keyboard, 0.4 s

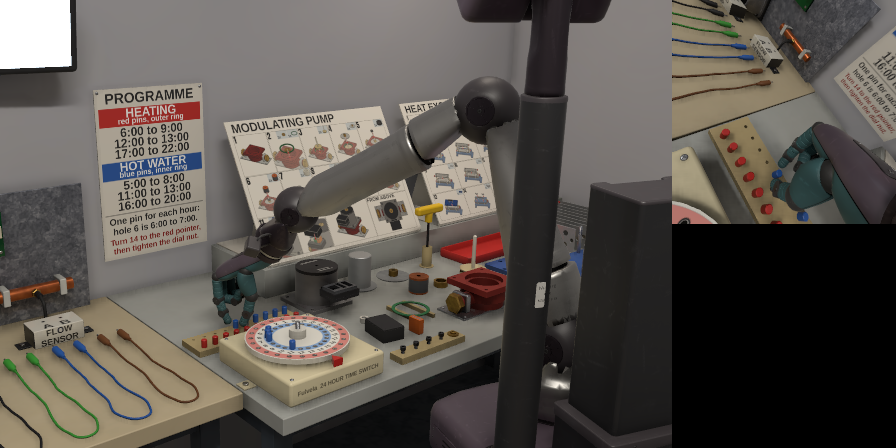R -168 556 1300, 1 100 0, -92 0 40, 7, tips 15 31 124, 15 63 126, 7 43 74, -10 41 66, -22 39 59. Base. Camera 585, 0 28 96, 100 -1 0

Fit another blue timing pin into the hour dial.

> x2 thumb 0 3 0 index 1 -3 0
